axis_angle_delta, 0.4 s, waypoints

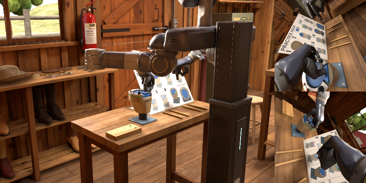R 369 -245 1018, 25 0 -97, 63 76 16, 0, tips 21 44 80, 17 48 125, 7 44 74, -10 40 66, -22 39 60. L 409 -43 965, 0 0 -100, -34 94 0, 12, tips 18 -28 106, 17 -66 108, 7 -44 74, -10 -40 66, -21 -40 59. Base. Camera -748 1137 1394, 71 -66 -25, -69 -73 -1

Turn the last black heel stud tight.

right position: 0.0 0.0 0.0; thumb: 0.0 0.0 0.0; index: 0.0 0.0 0.0; middle: 0.0 0.0 0.0; ring: 0.0 0.0 0.0; little: 0.0 0.0 0.0
left position: 0.0 0.1 0.0; rotation: 0.00 0.01 1.00 35.5; thumb: 0.0 0.0 0.1; index: 0.0 0.0 0.0; middle: 0.0 0.0 0.0; ring: 0.0 0.0 0.0; little: 0.0 0.0 0.0
base: 0.0 0.0 0.0
